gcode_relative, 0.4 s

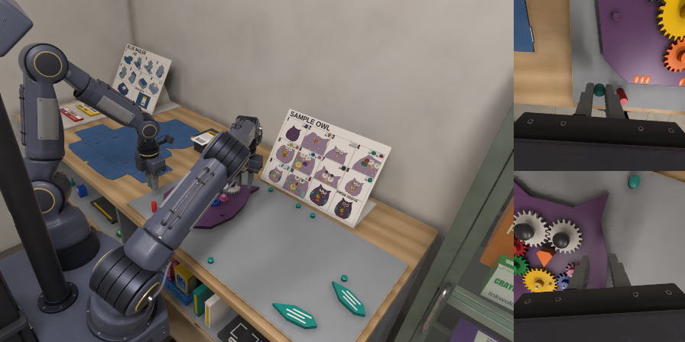R 604 -27 90, 2 0 -100, 35 -94 0, 29. L 376 192 81, 0 0 -100, 0 -100 0, 17. Base. Camera -140 -694 799, 65 53 -55, 67 -74 7

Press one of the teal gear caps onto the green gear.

T1 G91 G1 X-10.3 Y-95.9 Z0.0 A-0.2 B0.2 C0.0 S29.5
T2 G91 G1 X84.0 Y-35.4 Z4.0 A0.0 B0.0 C0.0 S0.0
